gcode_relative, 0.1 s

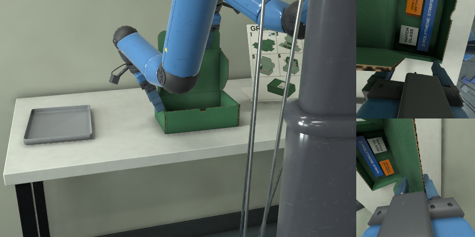R 618 191 251, 42 12 -90, 87 22 43, 42. L 486 346 83, 10 -37 -92, -97 -25 0, 93. Base. Camera -817 270 537, 93 1 -36, 0 -100 0

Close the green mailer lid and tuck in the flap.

T1 G91 G1 X-1.8 Y-0.9 Z-1.3 A0.1 B-0.1 C0.0 S2.0
T2 G91 G1 X0.0 Y0.0 Z0.0 A0.0 B0.0 C0.0 S93.6
